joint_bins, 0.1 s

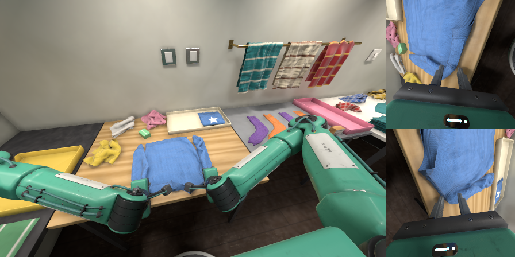R joints 83 38 -113 144 -154 95 22, 427 -136 815, 66 0 -75, 75 1 66, 34. L joints 84 33 -110 144 33 -96 24, 419 108 825, 62 -1 -78, -78 0 -62, 34. Torso joints 538. Base. Head -12 38. Camera 139 -18 1341, 76 -16 -62, -21 -98 0

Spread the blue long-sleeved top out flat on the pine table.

139 131 131 126 147 118 113 88 134 132 135 125 144 133 121 90 126 128 128 128 128 128
